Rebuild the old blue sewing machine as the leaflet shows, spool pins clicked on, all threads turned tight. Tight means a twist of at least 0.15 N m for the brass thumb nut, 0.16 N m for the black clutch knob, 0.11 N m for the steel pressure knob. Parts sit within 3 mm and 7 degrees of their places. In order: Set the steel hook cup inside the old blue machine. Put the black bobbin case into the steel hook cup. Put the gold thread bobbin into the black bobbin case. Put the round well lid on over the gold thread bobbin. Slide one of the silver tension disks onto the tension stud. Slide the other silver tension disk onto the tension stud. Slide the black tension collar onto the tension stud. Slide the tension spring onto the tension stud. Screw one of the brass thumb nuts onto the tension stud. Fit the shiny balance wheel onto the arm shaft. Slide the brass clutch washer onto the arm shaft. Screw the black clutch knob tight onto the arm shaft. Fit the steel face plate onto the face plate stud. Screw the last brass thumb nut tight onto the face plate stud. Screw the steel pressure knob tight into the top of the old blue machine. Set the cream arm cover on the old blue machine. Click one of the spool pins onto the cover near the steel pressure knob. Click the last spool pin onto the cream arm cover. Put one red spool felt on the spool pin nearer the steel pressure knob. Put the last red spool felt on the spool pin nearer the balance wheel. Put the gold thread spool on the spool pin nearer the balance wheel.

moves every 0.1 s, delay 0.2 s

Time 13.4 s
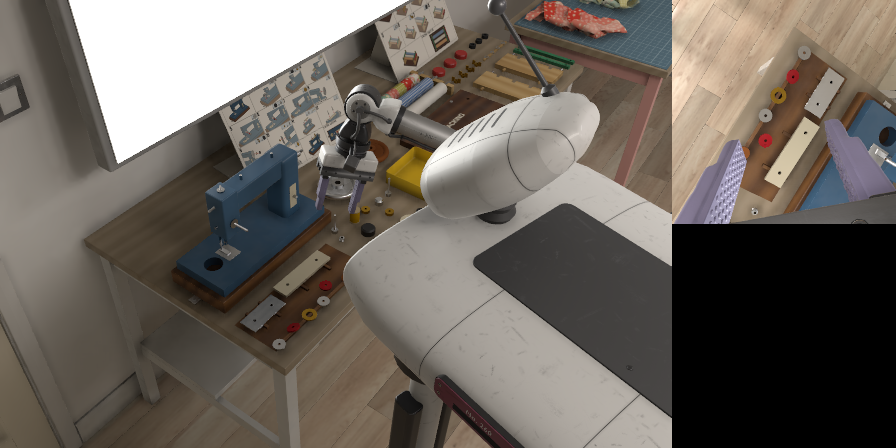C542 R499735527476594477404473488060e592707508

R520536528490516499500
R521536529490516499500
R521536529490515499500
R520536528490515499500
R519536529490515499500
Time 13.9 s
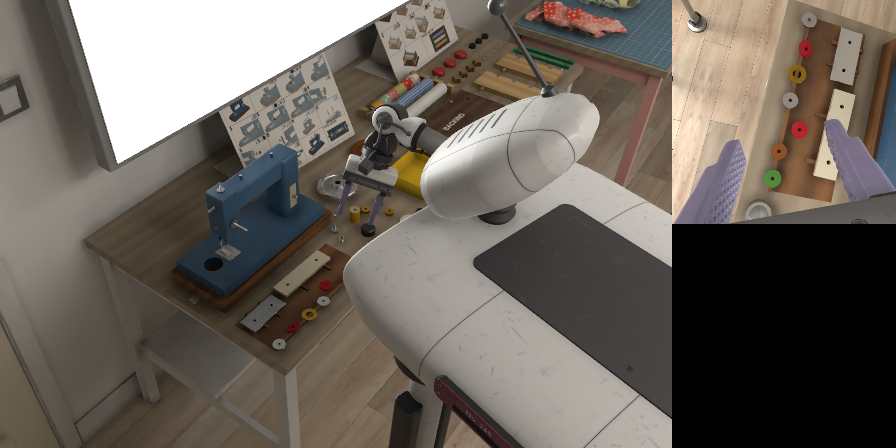C542 R510755542469589467405475521060e597718505

R519536529490515499500
R519536529490515499500
R519536530490515499500
R519536531490515499500
R519536531490515499500
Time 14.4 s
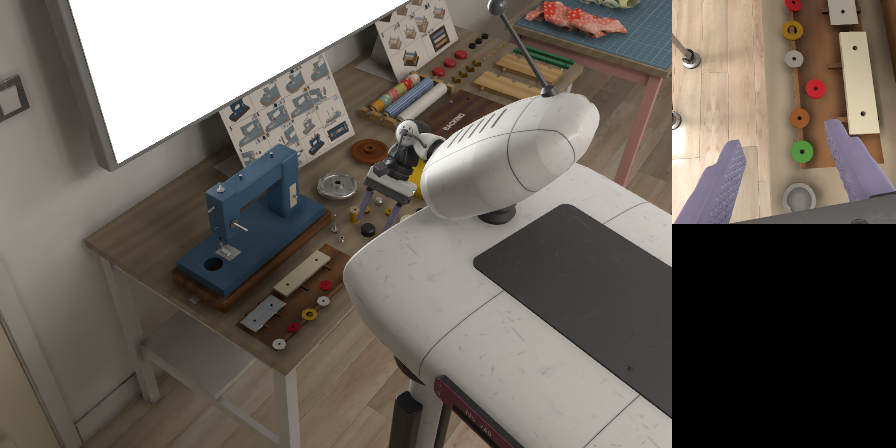C542 R521774558460582459416484551060e595729506

R518536530490516499500
R516536529491515498500
R511534523493513498500
R506529515496509499500
R502517508498505500500
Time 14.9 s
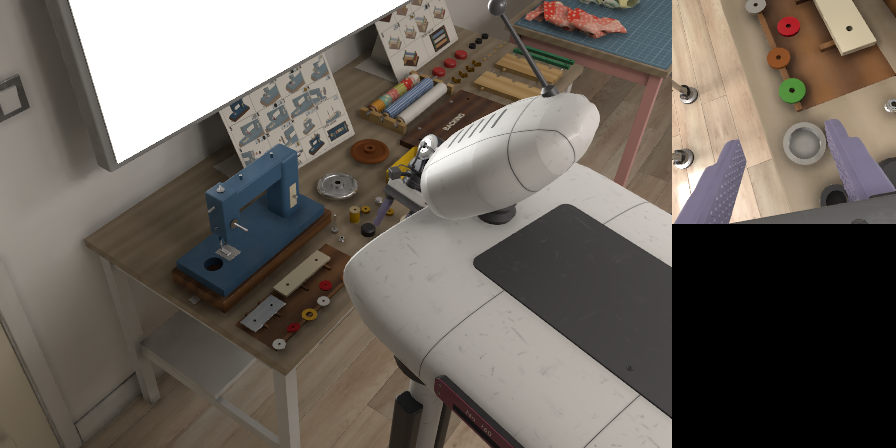C542 R530793575449575457433497574060e585738512

R500506503
hold
hold
hold
hold
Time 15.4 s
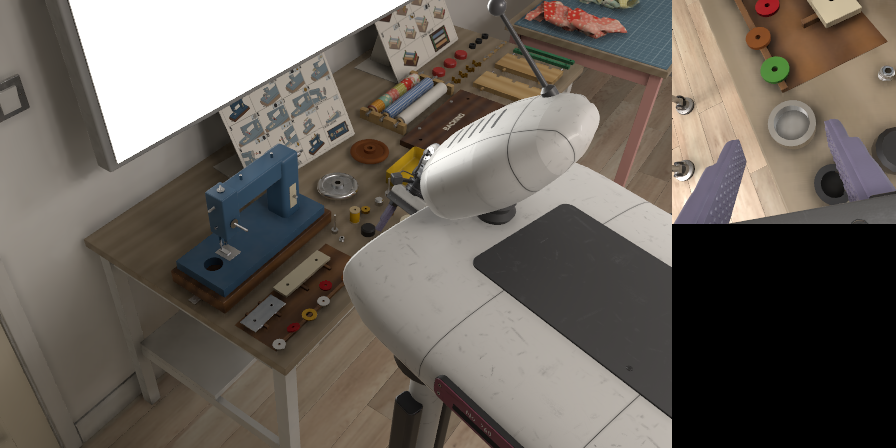C542 R531800577447574458438500579060e579742514

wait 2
R492508497
R485516493
R484519491
R487517492
R491513494
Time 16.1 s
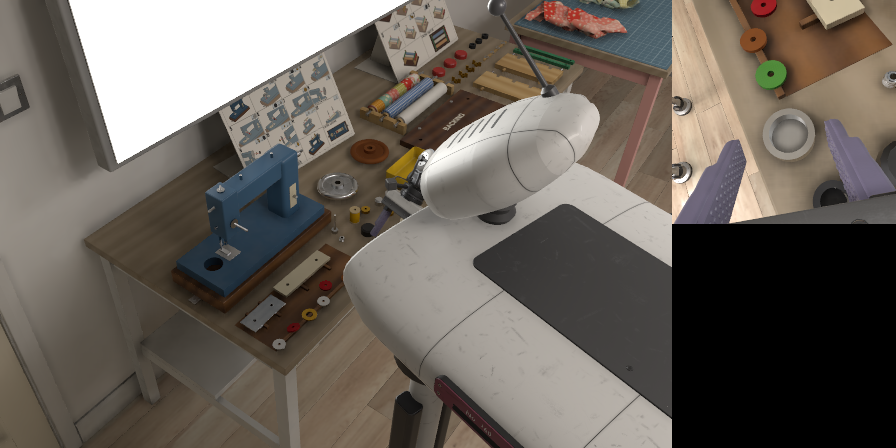C542 R527804576447574458438500578060e579744514

R494509495
R497504497
hold
hold
R500500500500500500496
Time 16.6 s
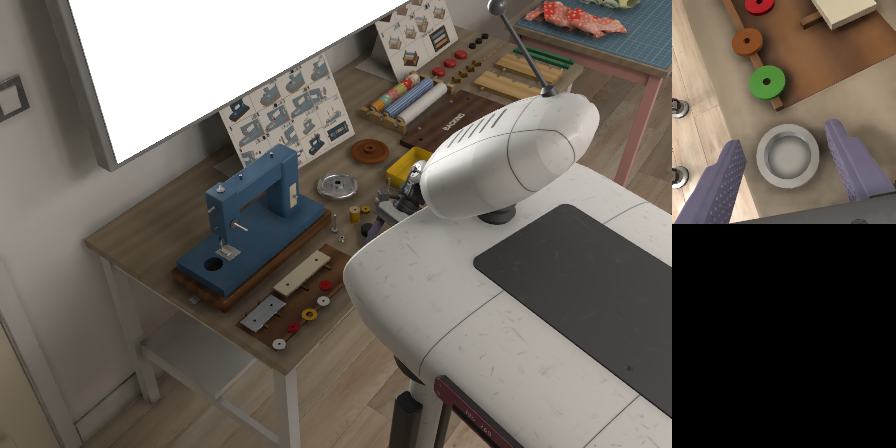C542 R523809573447574458438500579060e579747512

hold
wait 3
R500500500500500500496
hold
R500500500500500500496
hold
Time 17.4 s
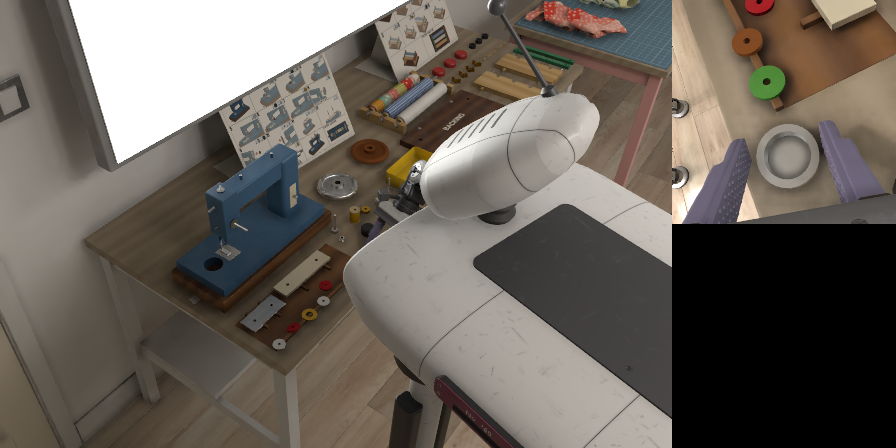C542 R523809573447574458438500579052e579747512

R500500500500500500496
hold
R500500500500500500496
hold
hold
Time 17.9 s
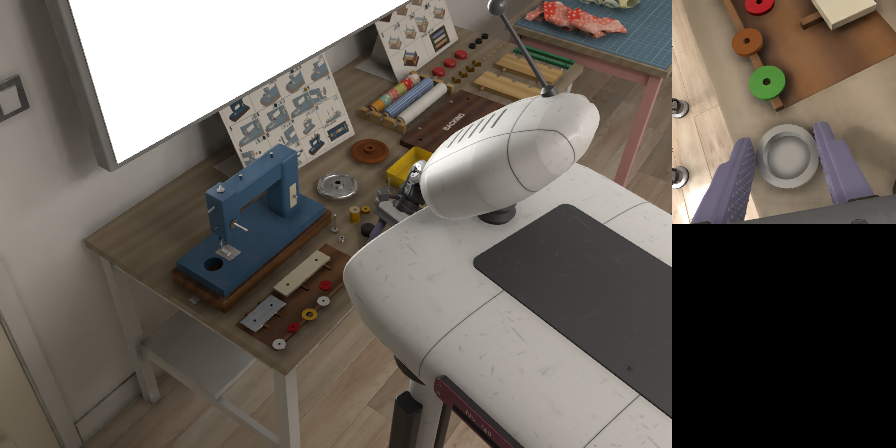C542 R523809573447574458438500579044e579747512

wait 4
R501501500
hold
hold
hold
R499493500
R497484498500501499500
R489477492499506495500
R481475485499511491500e524482491
R477476482499514489500
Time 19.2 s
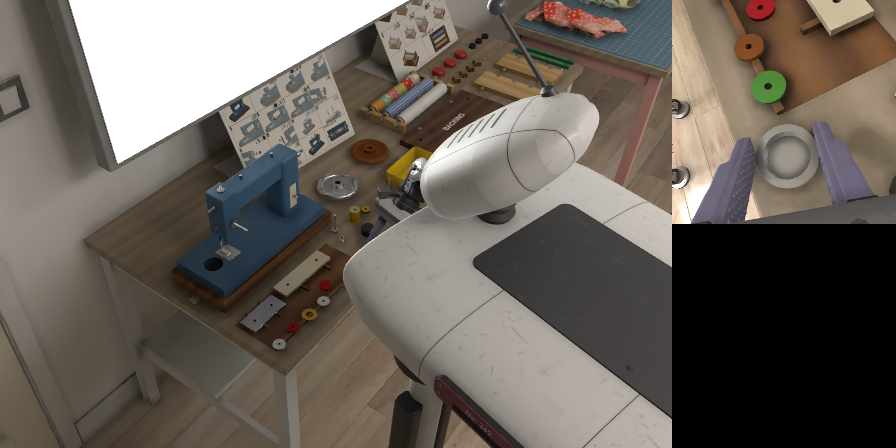C542 R523806573447574459439500579044e581746512

R476479481499515489500
R477482482499516490500
R478483483499516490500
R479484484499516491500
R479485484500517491500
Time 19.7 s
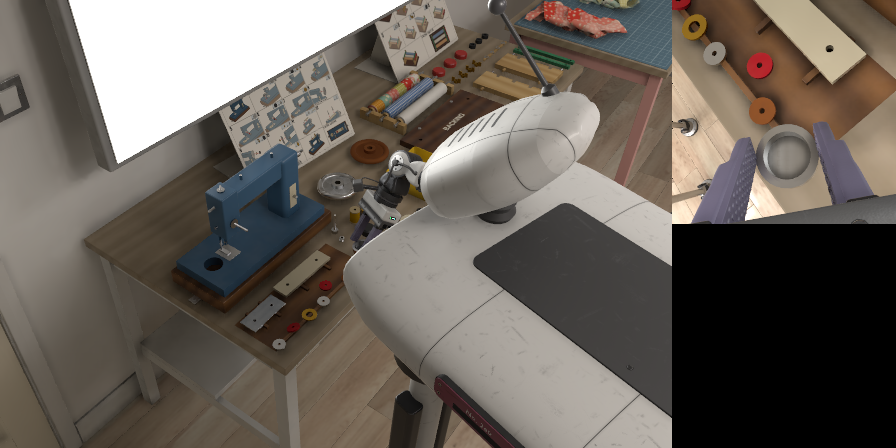C542 R511795563453583470461511592044e592736508

R480485485500517491500
R481485486501517491500
R482486486501518492500
R482486486501518492500
R481487487501518493500
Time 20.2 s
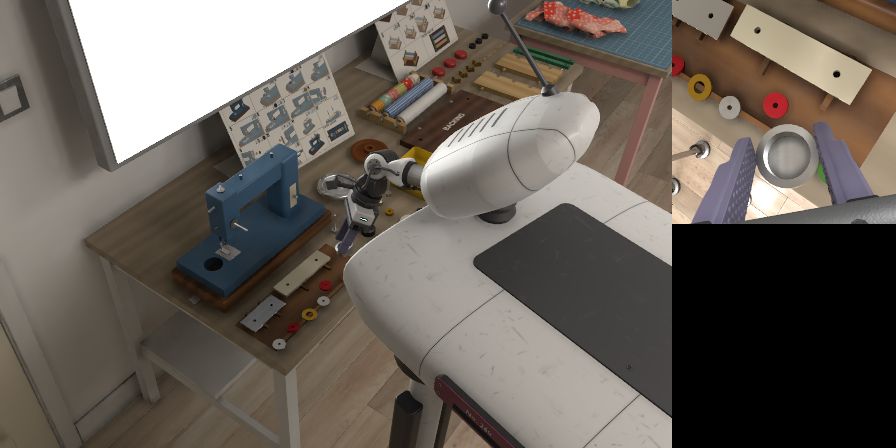C542 R501786555461591484494515599044e594723508

R480488488502518493500
R480489489502518494500
R480489489502518494500
R480491490503518495500
R479492490503518495500
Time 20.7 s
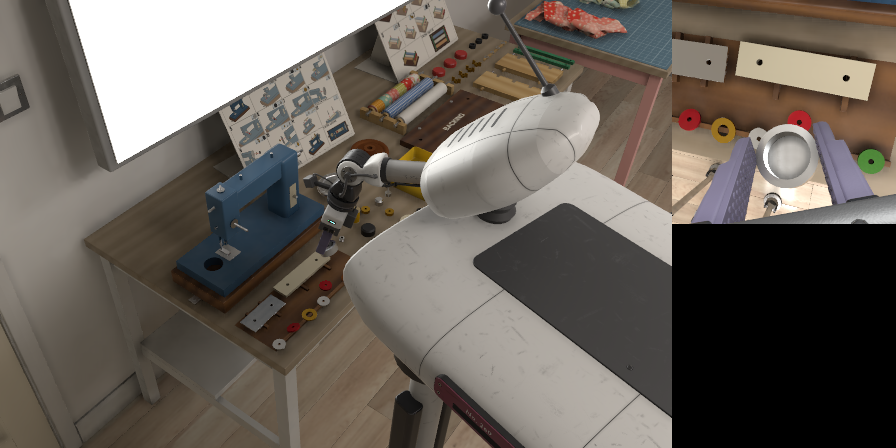C542 R490780548471596498528510595044e588708511

R478493491503519496500
R477494492504519496500
R477495493505519496500
R476496494505518497500e468490509
R476498494505518498500e469500510
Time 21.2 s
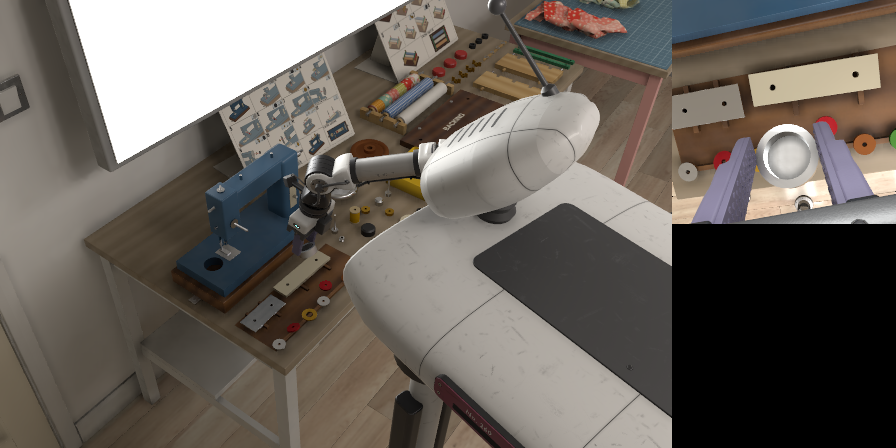C542 R479776543481597512559501580044e575696515

R475499495505519498500e467501510
R475499496506519498500
R475500497507518499500
R474501498507518500500
R474503499507518500500
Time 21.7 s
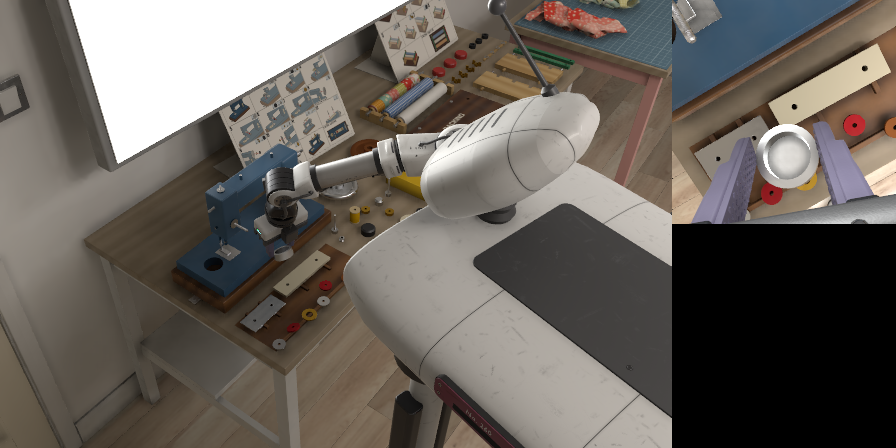C542 R466775540493596526583491555044e557693520

R474504499507518500500
R473505500508518500500
R472505500509517501500
R472505500509517502500
R472505500509517502500
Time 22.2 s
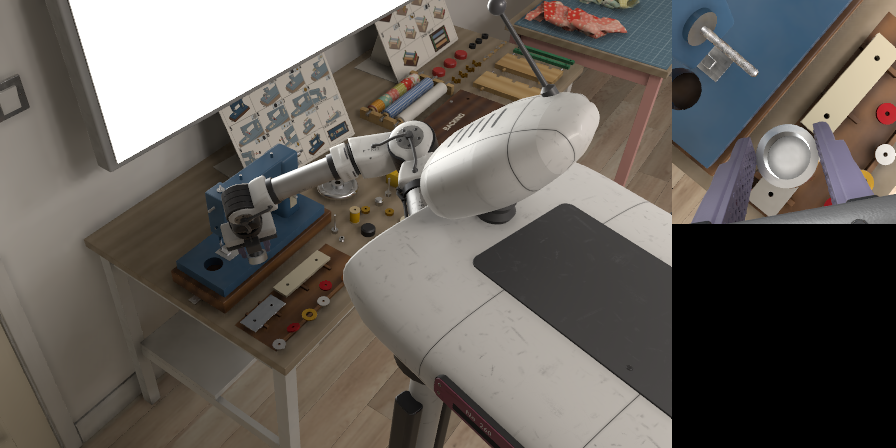C542 R451777539504592540596485523044e534693521

R470506500510516503500
R469507500510516503500
R467506500510516503500
R465507500511516503500
R465508501511515504500
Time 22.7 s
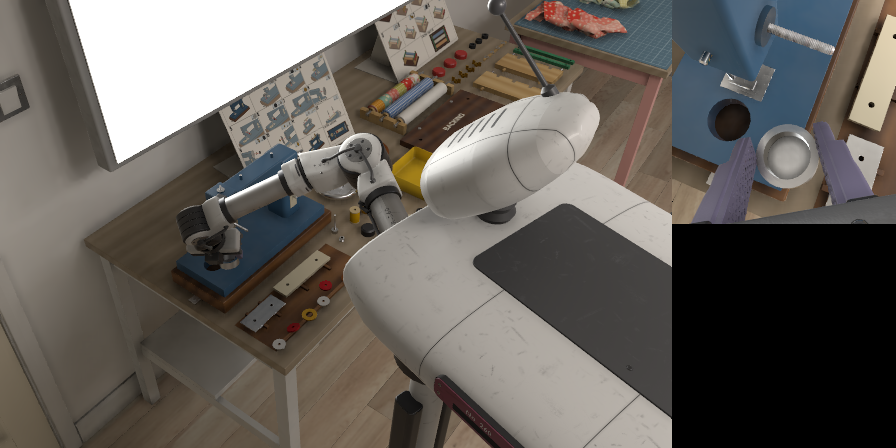C542 R436780539515584552599489490044e511699518

R470512504510512504500
R477514507508509503500
R487509505
R496503501501501501500
hold
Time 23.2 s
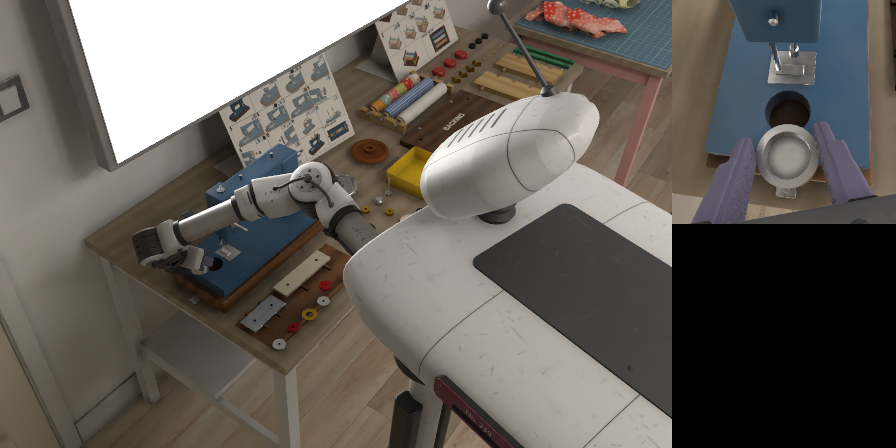C542 R419786541525575561593499464044e489709509

hold
R508503512
R516506523501500500500
R519508526
R515509521500500501500
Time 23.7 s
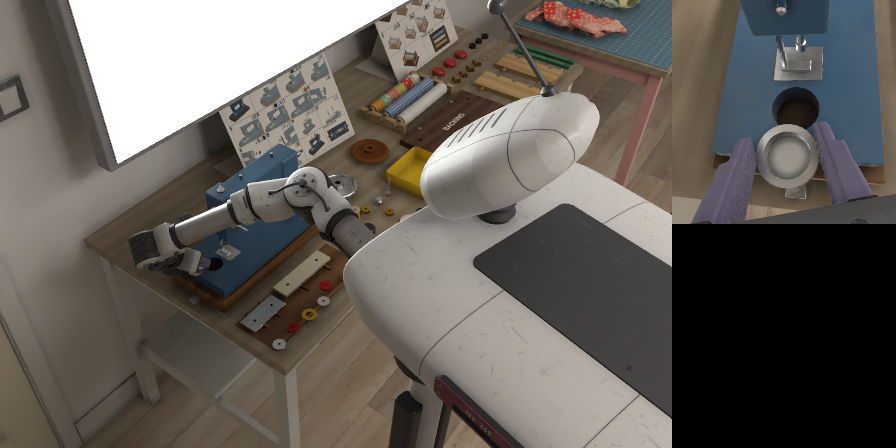C542 R419787542525575562593500463044e489710509

R509511513
R504512505
R500510500
R499507499
R500506500
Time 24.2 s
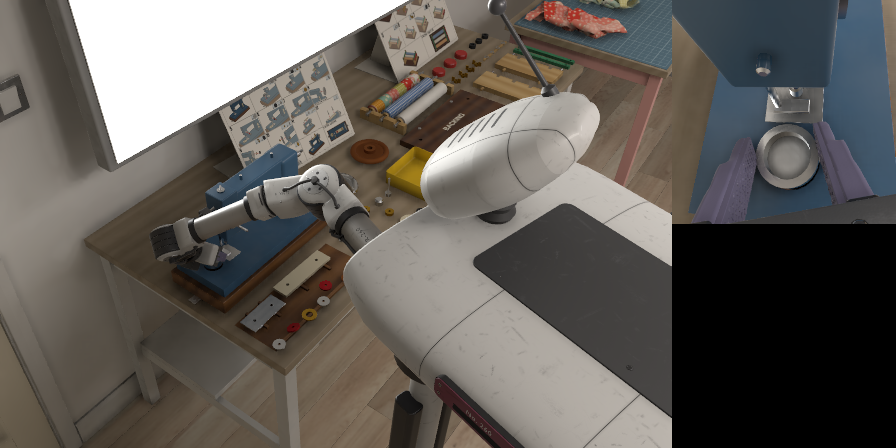C542 R426792552524575562593501462044e494713513

R500506500
R500504500
hold
hold
R500499500500500500510
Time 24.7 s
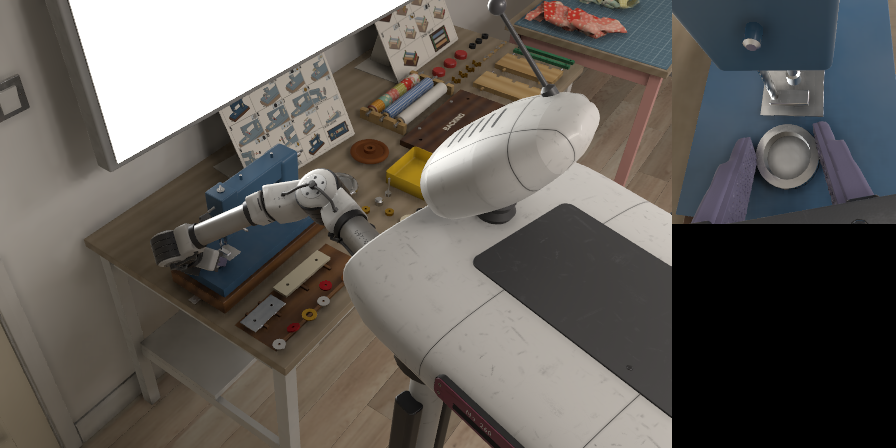C542 R425796552524575562593501462044e493715513

hold
R500500500
hold
hold
hold
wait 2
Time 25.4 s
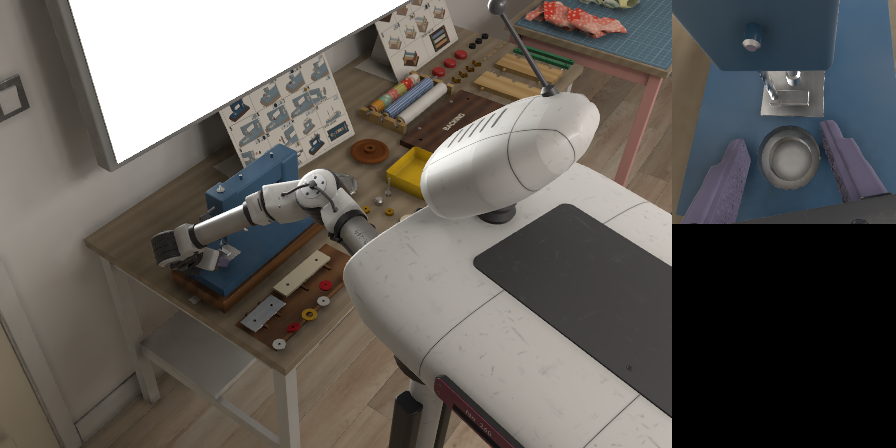C542 R425796552524575562593501462054e494715513

R499492499
R499485496
R501479488
R506477480500500500496
R523482480
R541489484500500499500
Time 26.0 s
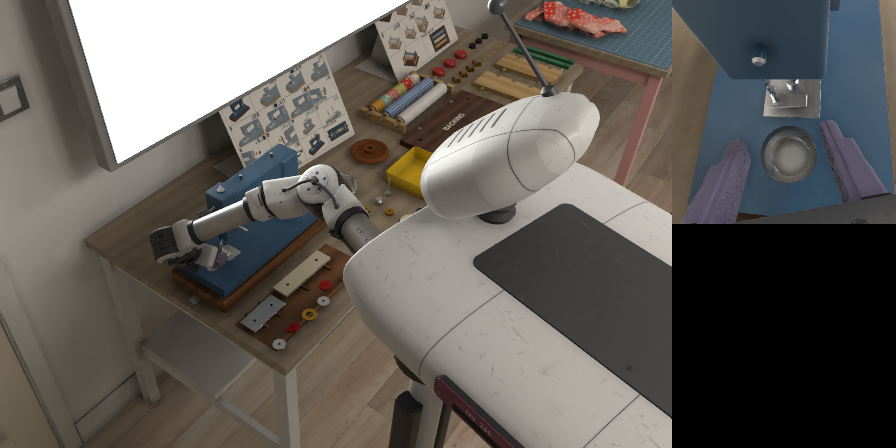C542 R425790549524575562593501463054e494711513

R551495490499500499497
R554497494498500499500
R554498496497500499500
R554498498497500499500
R554499501497500499500e550490507
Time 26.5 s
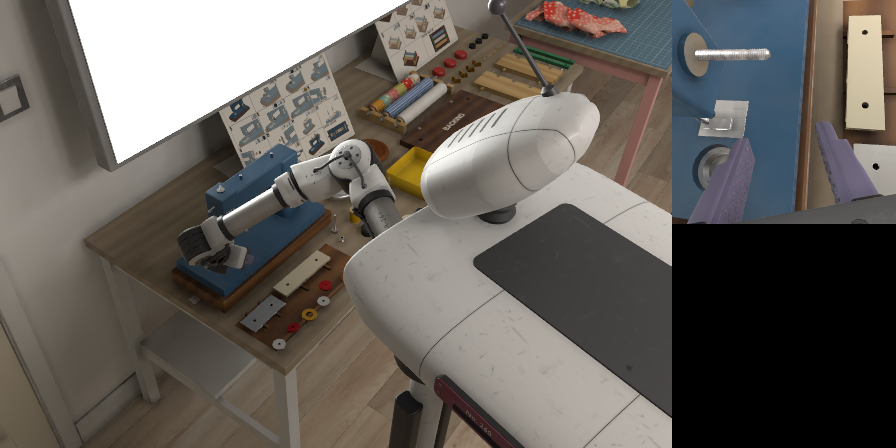C542 R446784542524575562593500463047e512700519

R554499503497500500500e554497506
R553499507497500500500e556497503
R552500512497499500500e557501500
R550502517e557505497
R548503521498500500500e552503493
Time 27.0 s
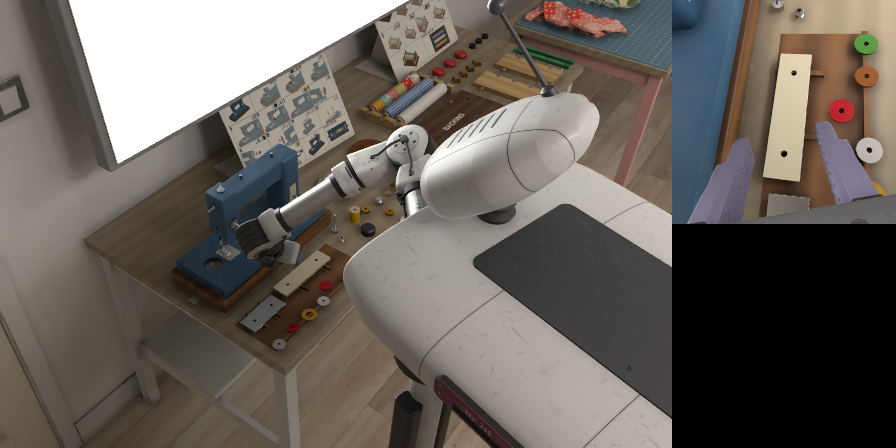C542 R475784543524578558593498464047e539695522

R546503525
R545504528
R544505529
R544506530
R543508530502501500500
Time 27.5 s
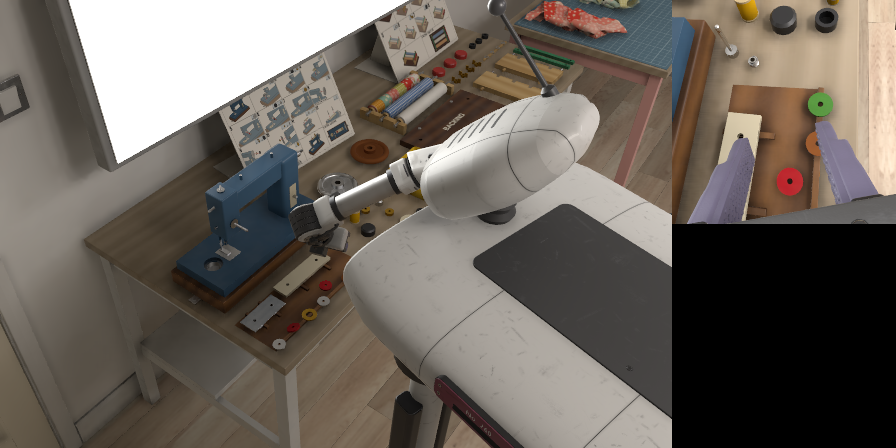C542 R500785555524579556594497465047e566696518

R542511530503501500500
R539518530504501500500e520509493
R533523531505501500500e514514497
R524525528504501500500e507519501
R516523523503501500500e503520503
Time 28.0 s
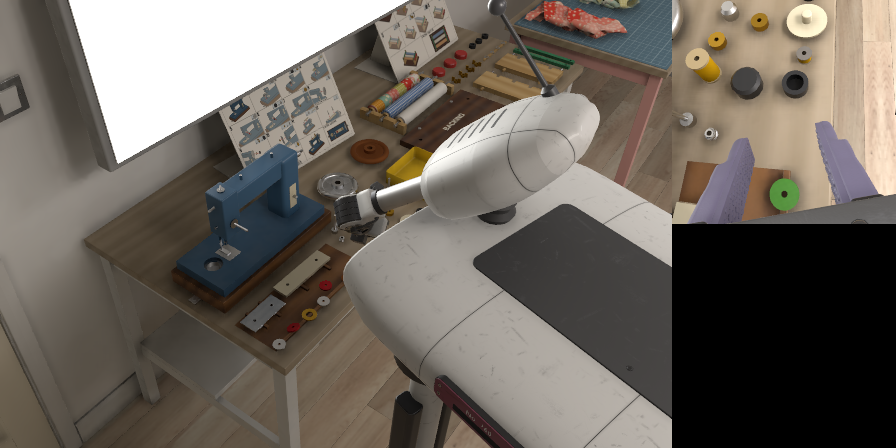C542 R523791572524577559593498463047e581698512

R508514513e499511503
R502505504
hold
hold
hold
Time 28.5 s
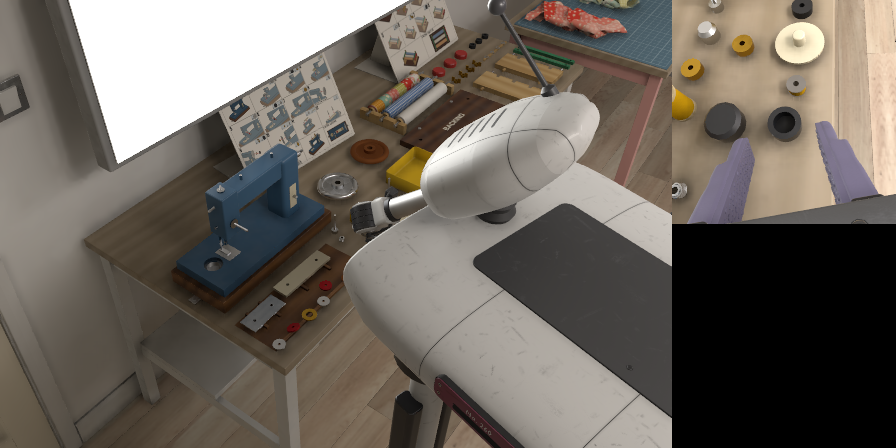C542 R531800581525575562593500462047e583704513

R502509508501500500500
R505517515
R507520517
R506518515
R504513511
R503509507
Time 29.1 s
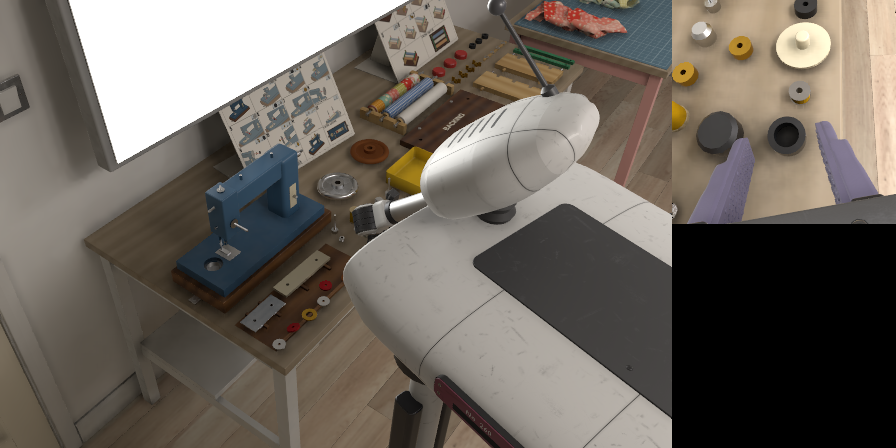C542 R532805587525574562593500462047e582709514

R502505504
hold
hold
R500499499500500500496
hold
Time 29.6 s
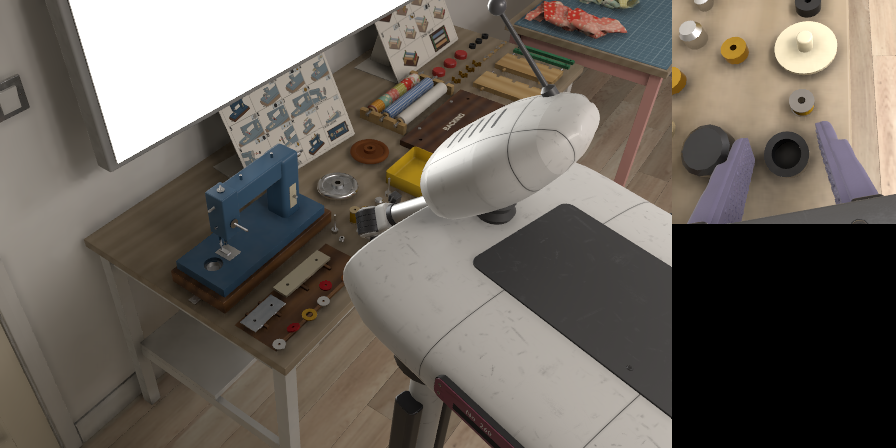C542 R534810590525574562593501462047e582713515

R500500500
hold
R500500500500499500496
R500500500
R500500500501500500496
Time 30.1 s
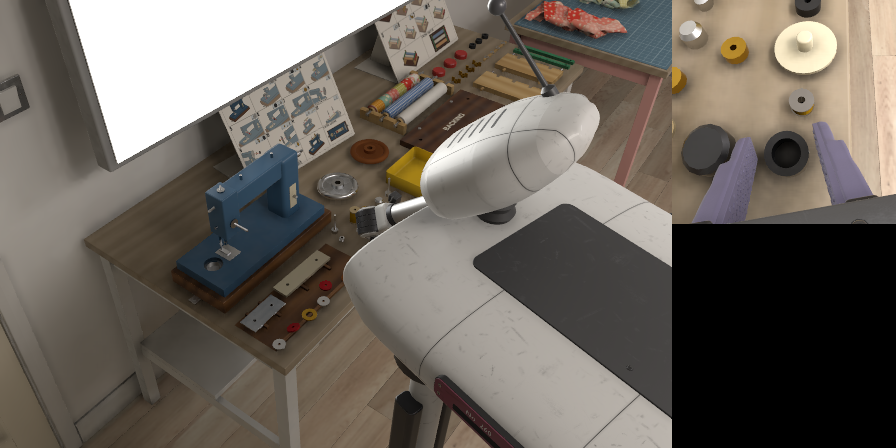C542 R534810590525574562593501462039e582713515

hold
R500500500500500500496
R500500500
R500500500500500500496
hold
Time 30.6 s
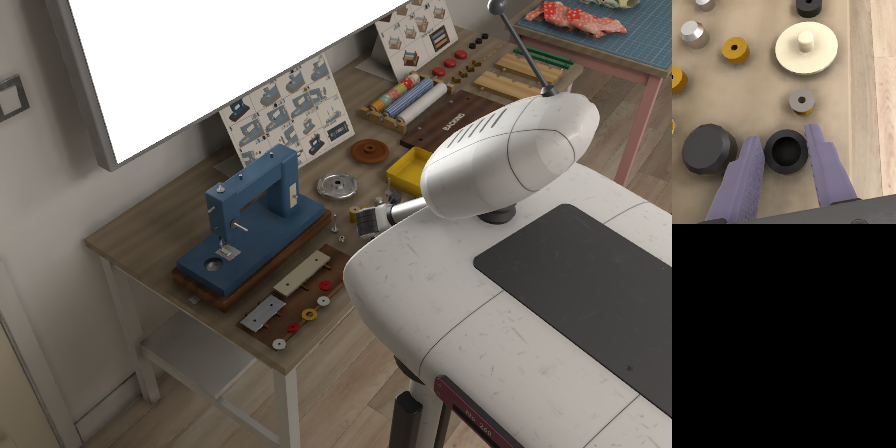C542 R534810590525574563593501463032e582713515

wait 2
R500492500
R499483498
R496472489500501500500e501476496
R492465479500502500500
R484466469499502500500
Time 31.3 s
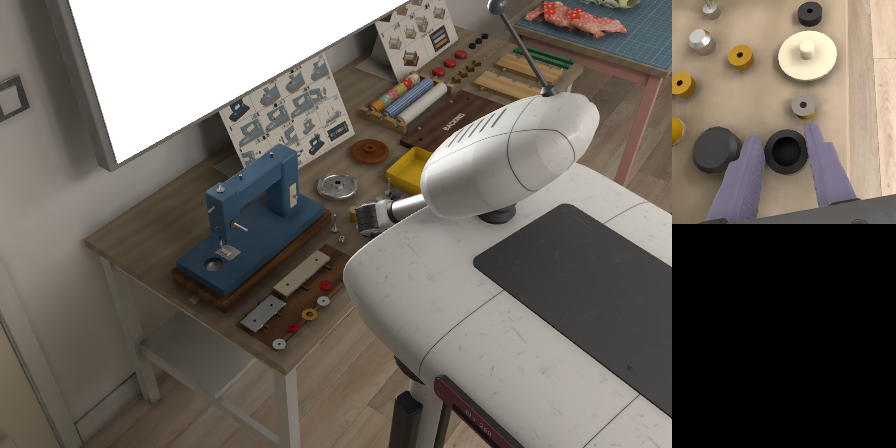C542 R533805589525574563593501463031e583711514

R478473462499503500500
R472481458
R468486456500503500500e484490506
R467490456500503500500e479494509
R466492457499503500500e475499511
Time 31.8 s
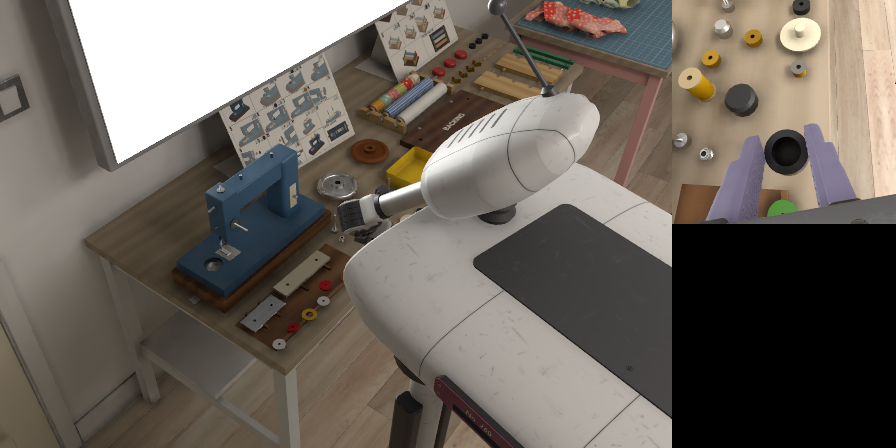C542 R523790570527574562591501459031e581699513

R464493458499504500500e471502513
R462494459500504500500
R459495463500503499500
R456496467499503499500
R453496473499504500500
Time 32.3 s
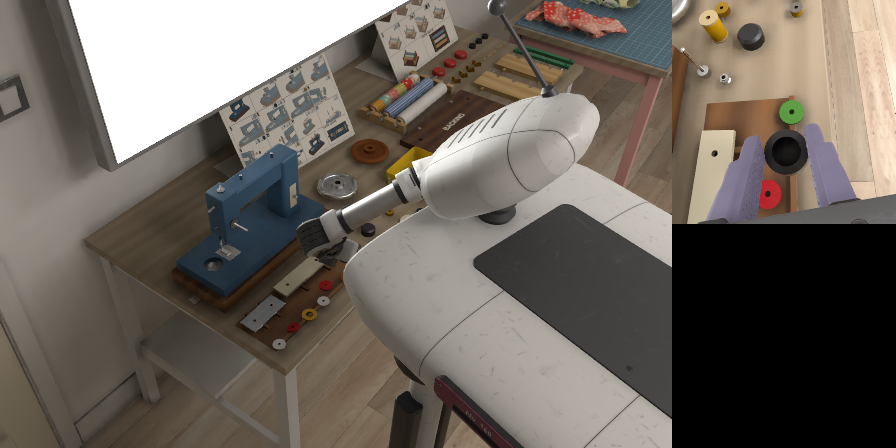C542 R504786547531574560589501454031e567699519

R450496479500504500500
R447497485500503500500
R446499491500503500500e444507501
R446500498500503501500e443497495
R445499502500502501500e446498492
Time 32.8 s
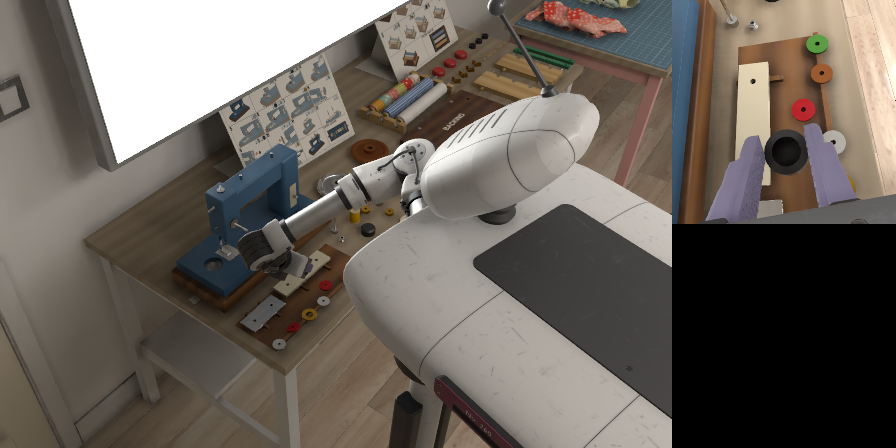C542 R477784535535574557585500448031e540705524

R444499505500502501500e448506490
R445500506500503500500
R445500507
R445500507501502501500
R446501507501502501500
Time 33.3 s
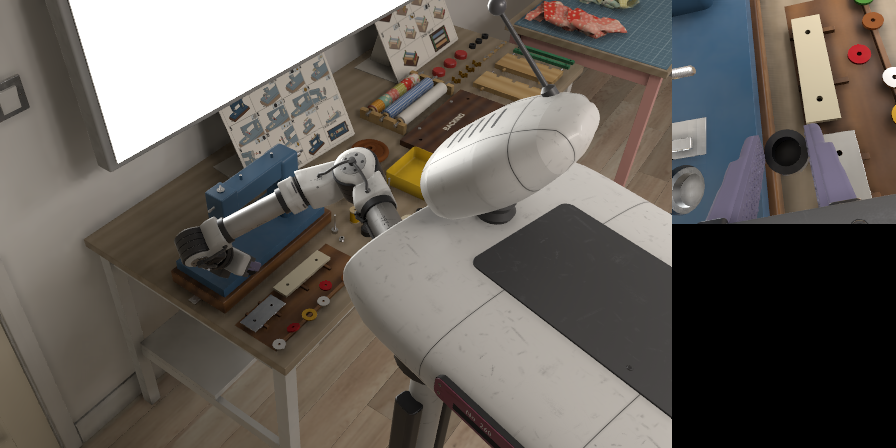C542 R447784536538575554582500443031e511707520

R448502508500502500500
R458505511
R471509512501500501500
R486507509501500501500
R496502504
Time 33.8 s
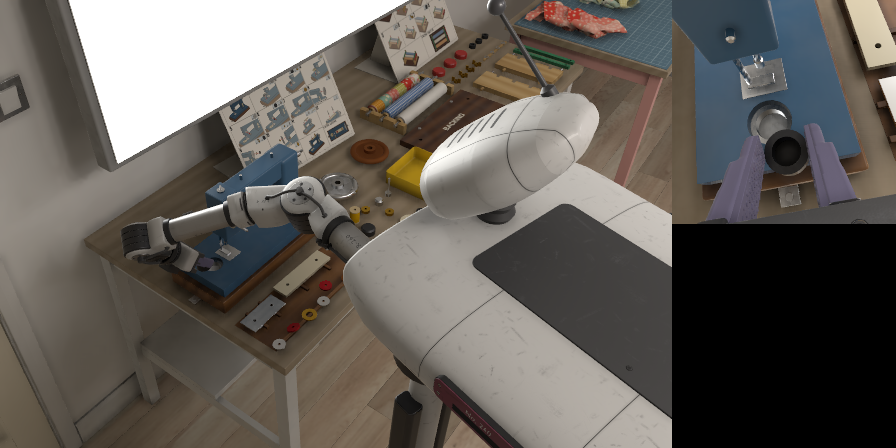C542 R421785540540575553580500440031e486716508

hold
hold
R507504511
R514508520500500499500
R517510522
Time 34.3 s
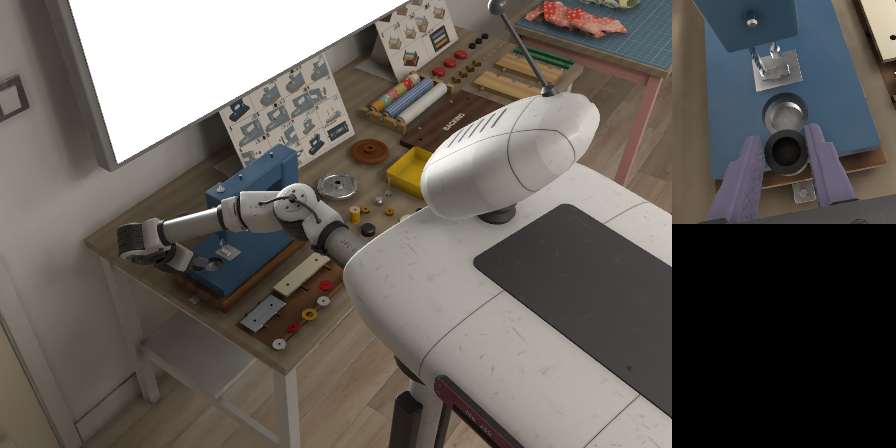C542 R420787543540575553580501440031e483718506

R514511517
R508512510501500500500
R503513504
R500512500
R499510500
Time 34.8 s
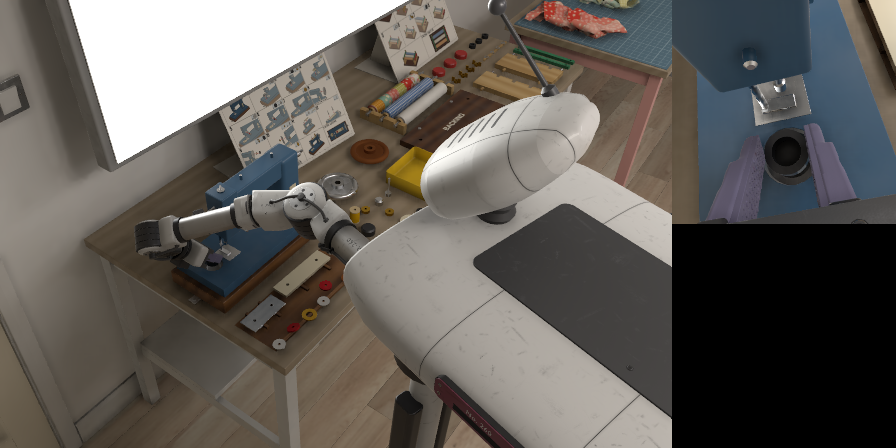C542 R425792551540574554580500440031e487720509

R500506500
hold
hold
hold
R500500500500500500510
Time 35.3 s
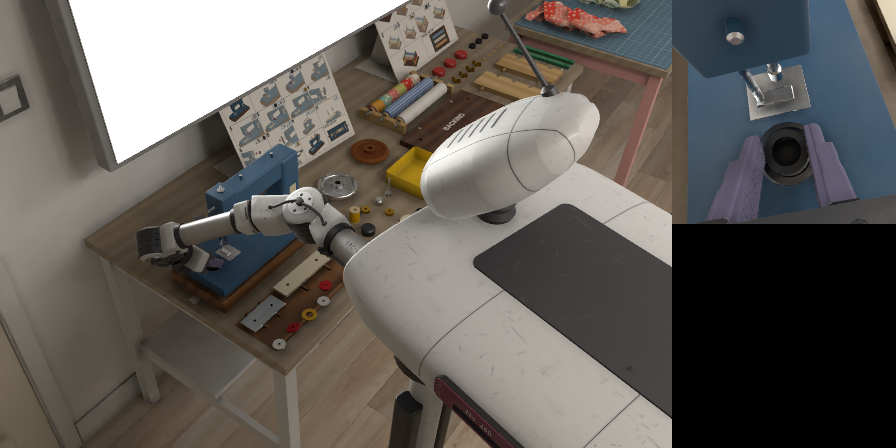C542 R425796551540574554580500440031e487723508

hold
hold
hold
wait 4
R499492499
R498484496500500500496
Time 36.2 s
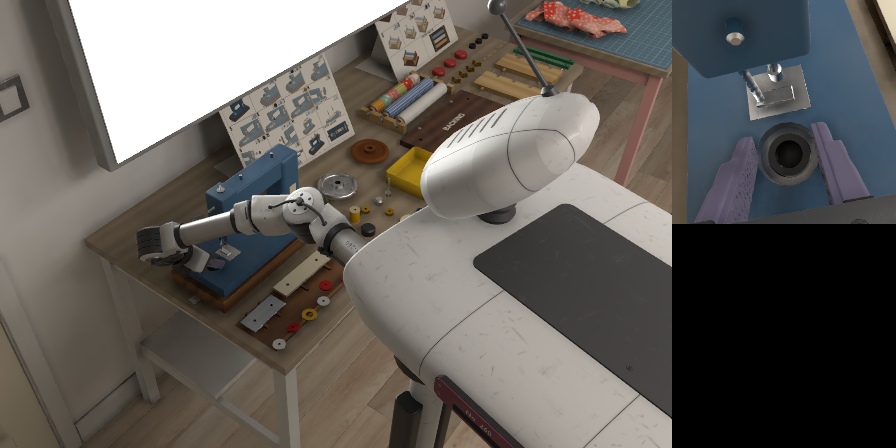C542 R425796551540574554580501440041e487723508

R501479487
R509480479
R526487480500500500496
R544497484499500500497
R553503488
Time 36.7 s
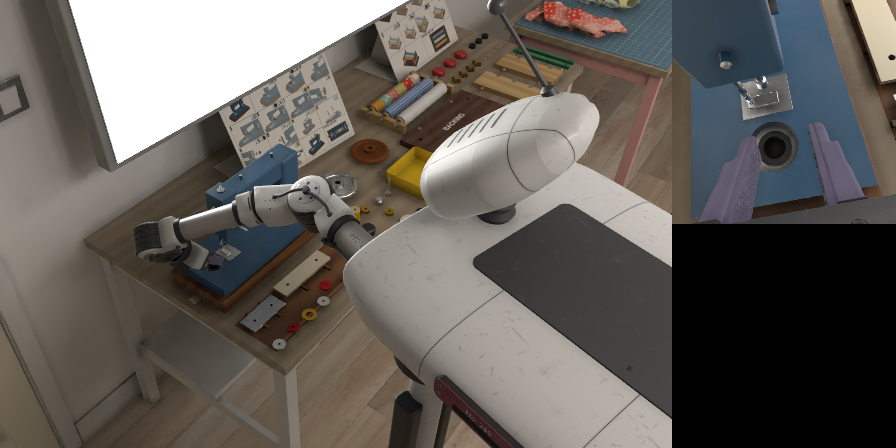C542 R428787544540574554580501440035e489717510

R555504489500501499500
R555505489500501499500
R555505490
R555506491
R555506492
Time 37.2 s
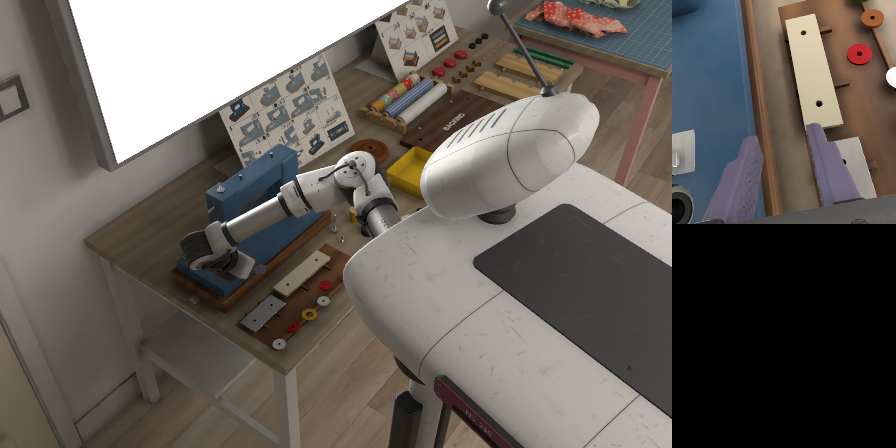C542 R456788538540574555580501440034e512710521

R555505496
R555505500
R554506507
R552506514
R548506521
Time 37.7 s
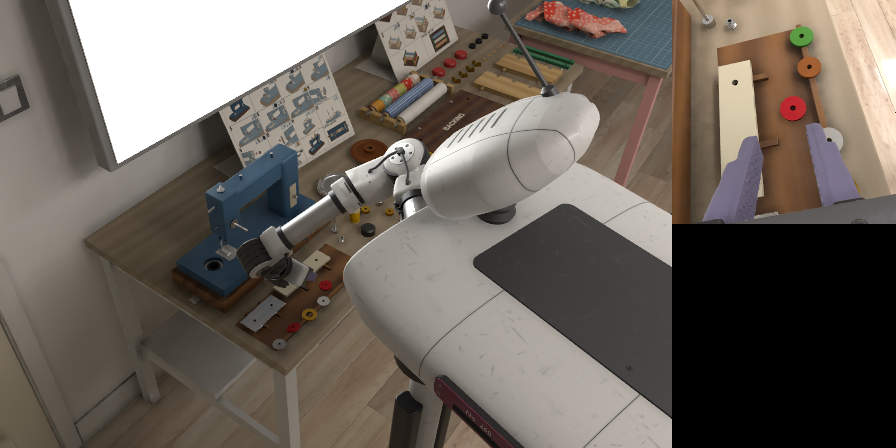C542 R485791536540574554580500440034e536705524

R545506528
R541506534499500500500
R538505539
R534504542
R532505544
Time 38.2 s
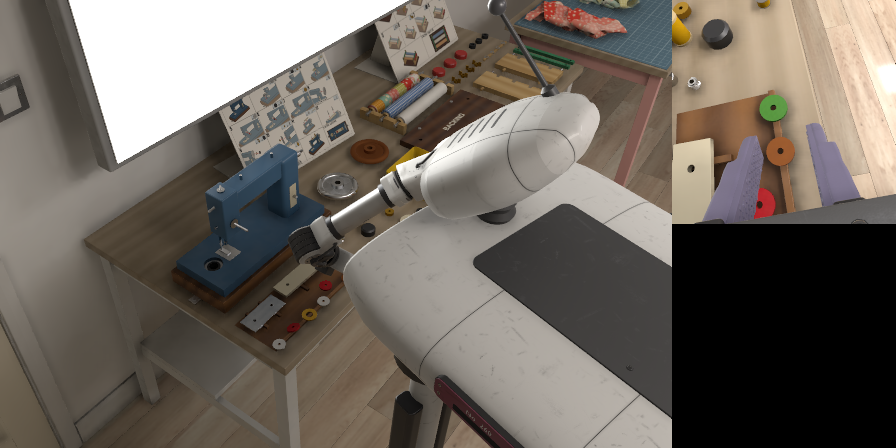C542 R509795551541574554580500440034e559701521

R531505544
R531505544
R530505544
R529506543
R526508537e506506499
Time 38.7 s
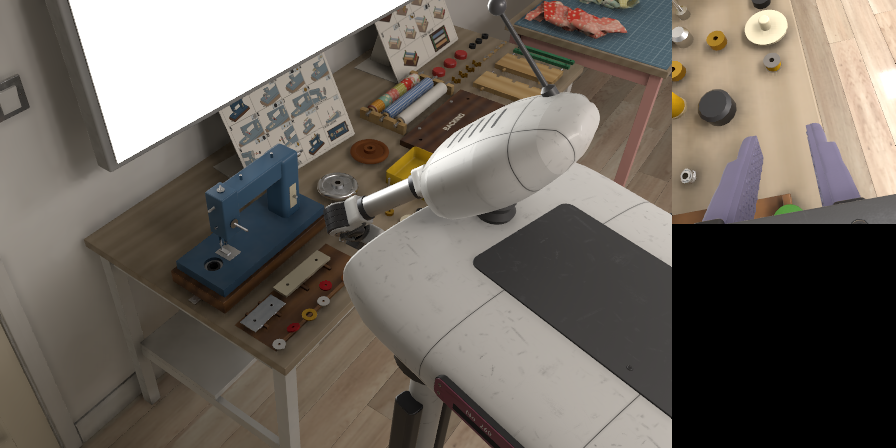C542 R527797575541574553580500440034e571701518

R520509529
R511506516
R504503505
hold
hold
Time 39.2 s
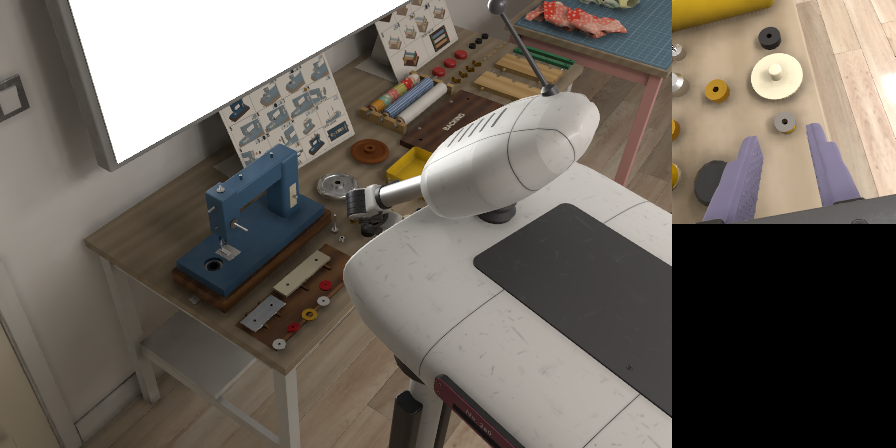C542 R537801590540574553580500440034e574705517

hold
R504509507
R509517513501499501500
R511521514
R510518512
R507513510
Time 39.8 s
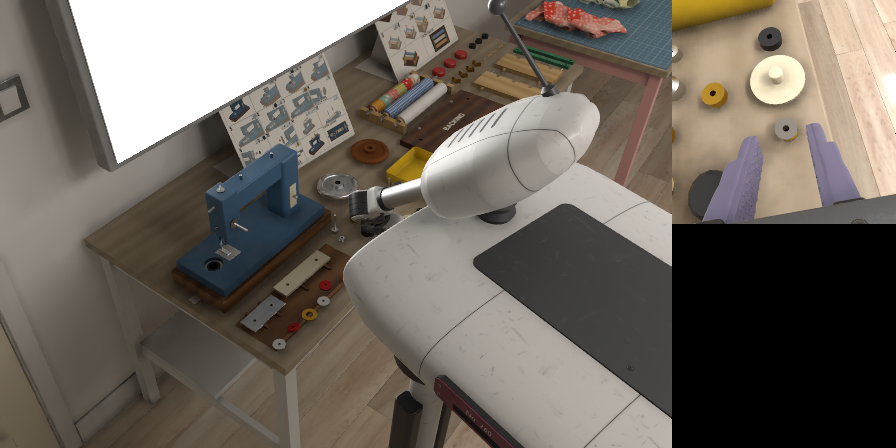C542 R539805593540574554580501440034e575708518

R505509507
R502505503
hold
hold
R500499500500500500497
